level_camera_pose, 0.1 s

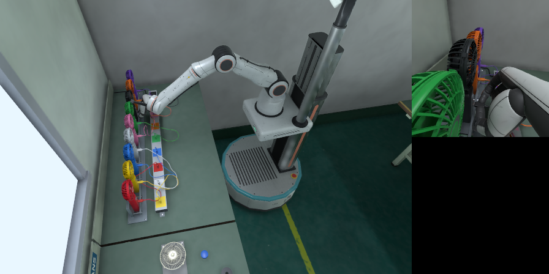R -416 1076 1091, -52 85 5, 0 -6 100, 0, tips 24 53 153, 26 80 156, 9 64 89, -14 61 80, -31 59 73. Base. Camera 1137, -1 77 64, 100 1 0
R396769523448585505500494600000t500500500i500500500m500500500r500500500l500500500 B500500500

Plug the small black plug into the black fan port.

R395769523448585505500494600000t504523488i505477486l501500501
